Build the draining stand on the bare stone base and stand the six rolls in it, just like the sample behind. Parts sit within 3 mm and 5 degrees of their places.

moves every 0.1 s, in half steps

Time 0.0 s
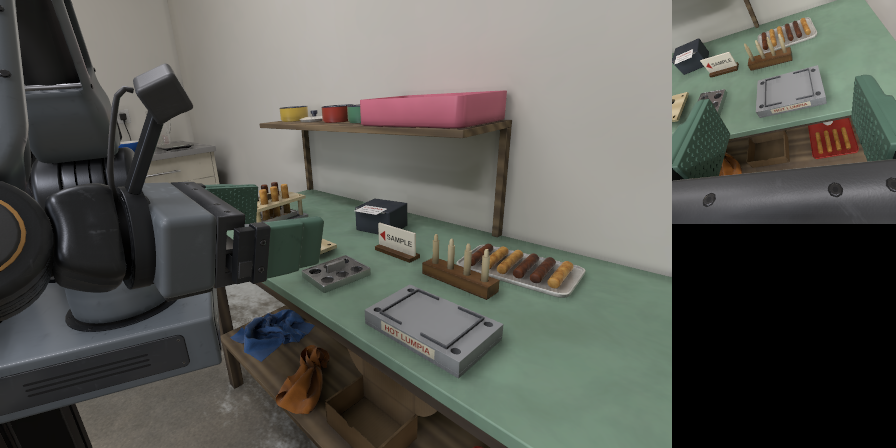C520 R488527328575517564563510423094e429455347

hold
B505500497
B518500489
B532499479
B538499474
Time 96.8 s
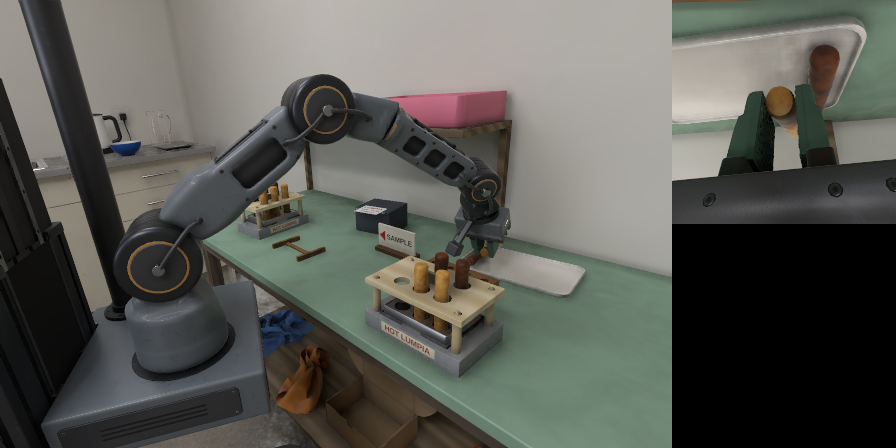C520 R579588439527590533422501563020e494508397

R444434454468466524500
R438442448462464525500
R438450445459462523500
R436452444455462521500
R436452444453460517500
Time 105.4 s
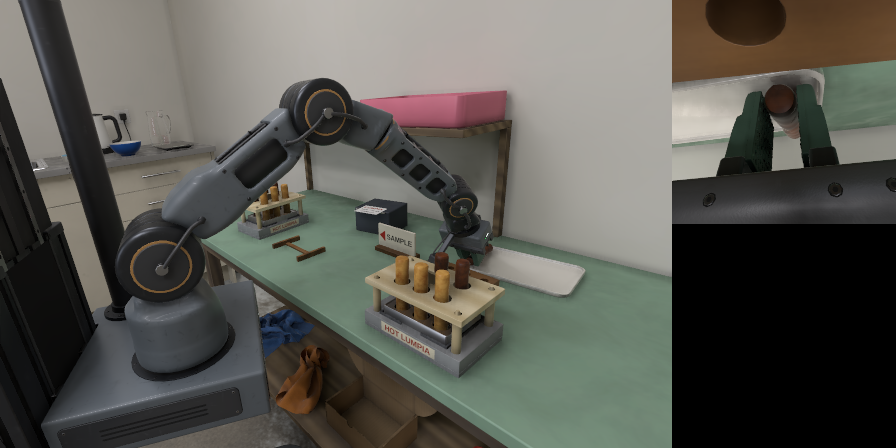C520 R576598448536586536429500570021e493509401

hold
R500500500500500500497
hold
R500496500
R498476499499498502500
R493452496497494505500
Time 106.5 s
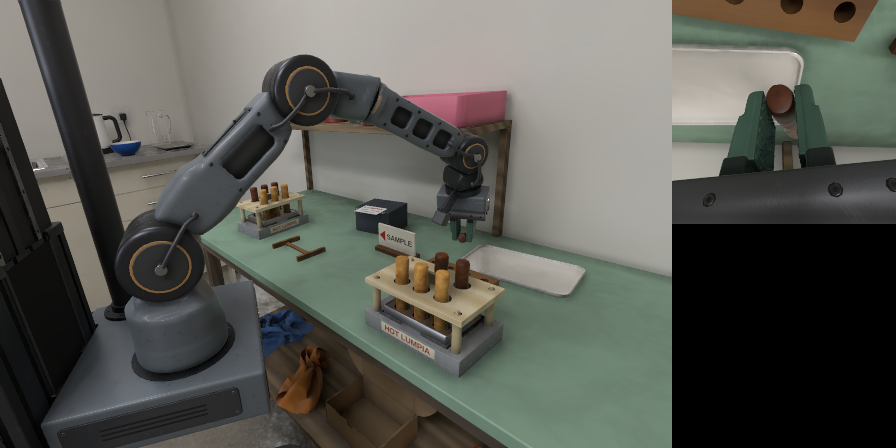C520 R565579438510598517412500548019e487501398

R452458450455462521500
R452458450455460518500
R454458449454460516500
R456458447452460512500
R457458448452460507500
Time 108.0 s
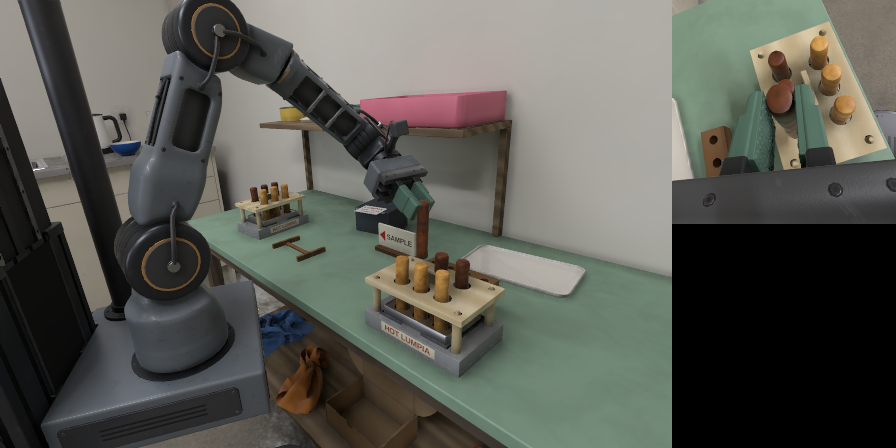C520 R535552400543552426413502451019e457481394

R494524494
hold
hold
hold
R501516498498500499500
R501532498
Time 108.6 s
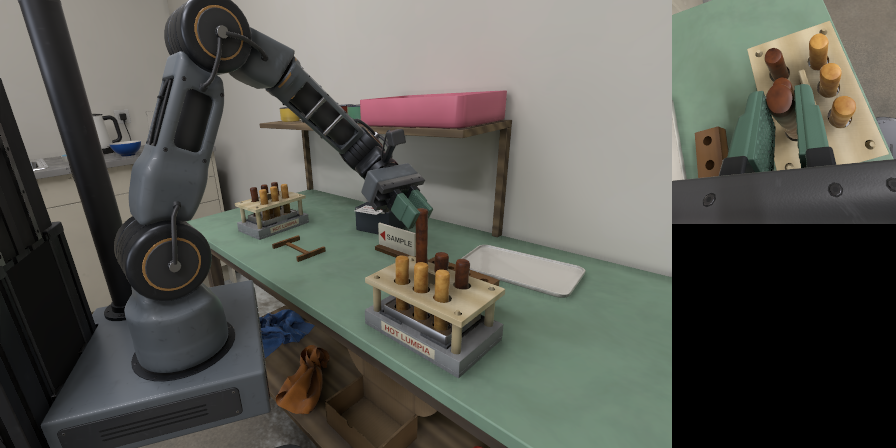C520 R535555400544550426414501450019e458481395

R500546500
R500554500
R500554500
R500548500
R500534500
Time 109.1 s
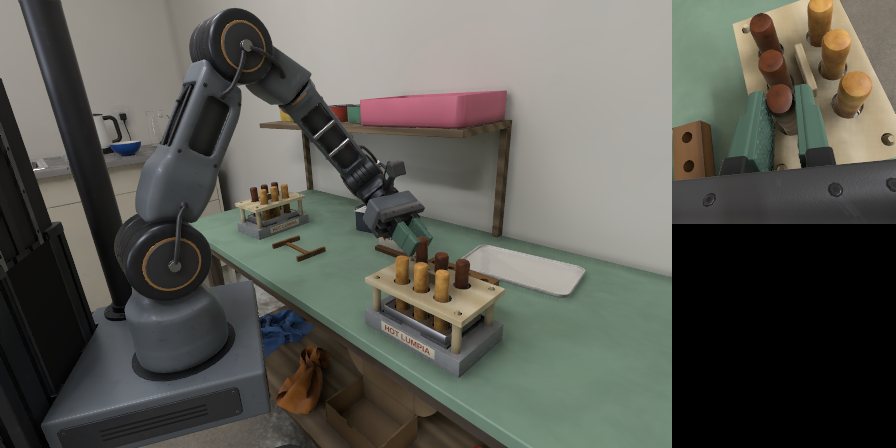C520 R535569400544549425414501449019e465485400

R500522500
R500510500
R500504500
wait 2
R500500500500500500509
hold
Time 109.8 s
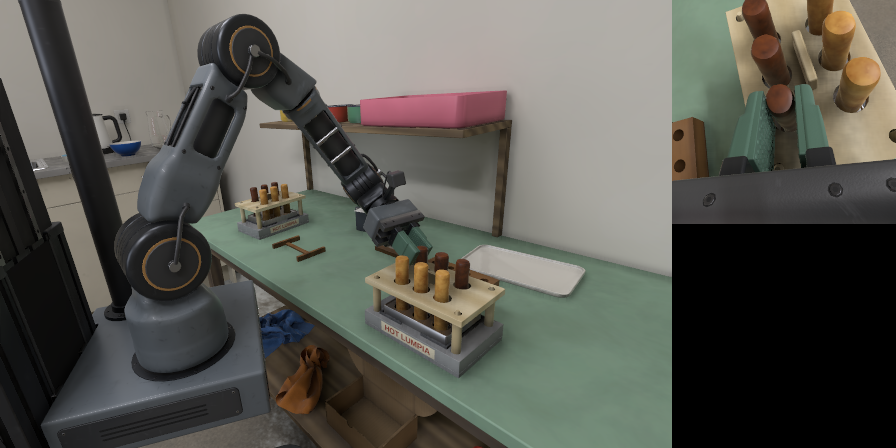C520 R535572400544549425414501449019e466487401

hold
hold
hold
hold
R500494500
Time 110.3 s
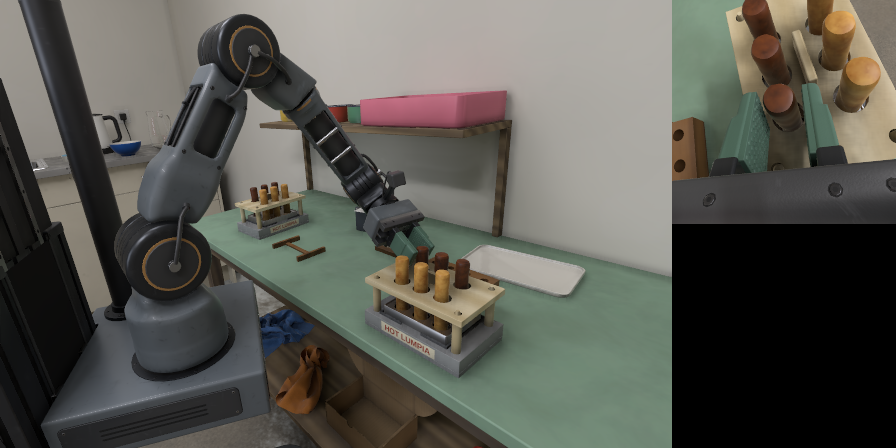C520 R535572400544549425414501449028e466487401

R500474500
R500450500
R498430503503500502500
R493418510510500507540
R485420526523500512540
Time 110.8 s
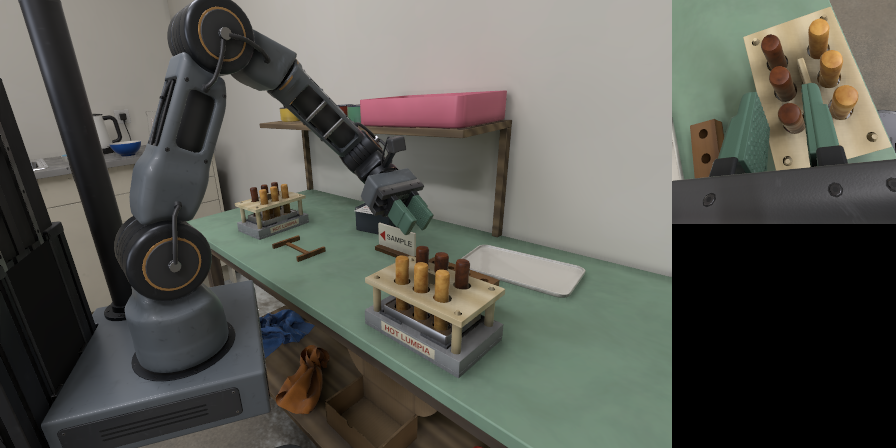C520 R534555402543555428414501449028e458481395

R477432540533500519540
R477452540531500518540
R481468533525500516535
R491486518515500510500
R498496506
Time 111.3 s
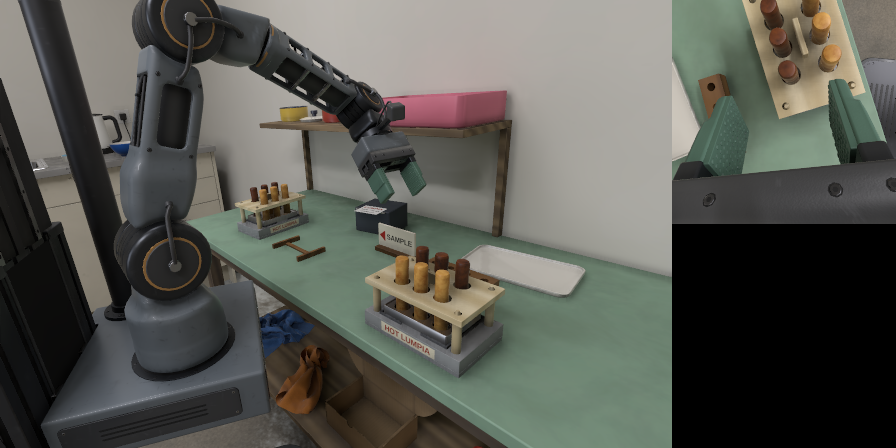C520 R529546409534575443414501449067e450478389

hold
R500500500
hold
hold
hold
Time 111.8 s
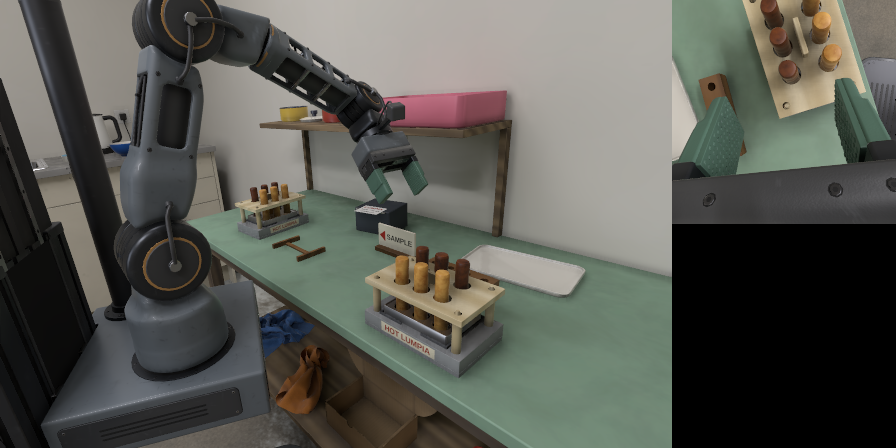C520 R529546409534575443414501449070e450478389

hold
hold
hold
hold
hold
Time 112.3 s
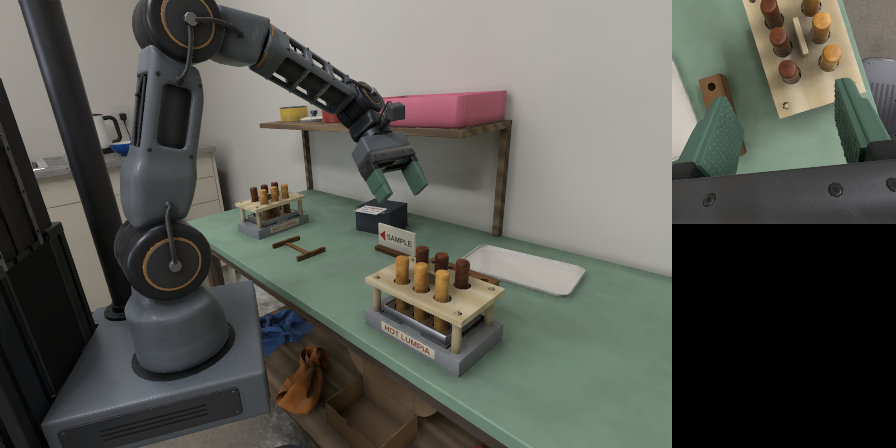C520 R529546409534575443414501449070e450478389

done
